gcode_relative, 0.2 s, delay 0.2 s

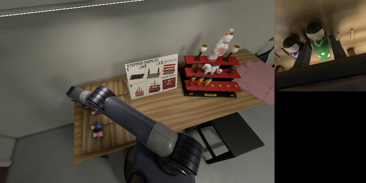R 352 533 27, 8 -25 -97, 94 33 -1, 42. Base. Head 6 57. Camera 10 163 825, 54 6 -84, 10 -99 0

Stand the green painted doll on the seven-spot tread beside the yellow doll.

G91 G1 X0.5 Y-0.1 Z0.2 A-0.1 B0.1 C0.0 S0.0
